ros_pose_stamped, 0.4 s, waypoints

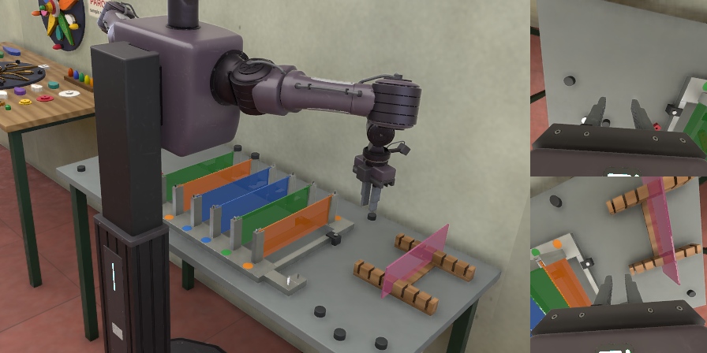R 385 -356 182, 0 0 -100, -26 -97 0, 22. L 452 480 124, -1 0 -100, 9 -100 0, 45. Base. Camera -792 -1054 891, 66 61 -44, 69 -72 6
right_pose: {position: {x: 0.3853, y: -0.3563, z: 0.1817}, orientation: {x: 0.992, y: -0.129, z: 0.001, w: 0.001}}
right_gripper: {position: 0.0222}
left_pose: {position: {x: 0.4523, y: 0.4800, z: 0.1241}, orientation: {x: 0.999, y: 0.044, z: -0.003, w: 0.001}}
left_gripper: {position: 0.0454}
base: {forward: 0.0000, left: 0.0000, turn_left: 0.000}

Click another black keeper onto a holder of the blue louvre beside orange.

right_pose: {position: {x: 0.3855, y: -0.3560, z: 0.1816}, orientation: {x: 0.992, y: -0.129, z: 0.000, w: 0.000}}
left_pose: {position: {x: 0.4408, y: 0.6195, z: 0.0581}, orientation: {x: 0.999, y: 0.045, z: -0.001, w: -0.001}}
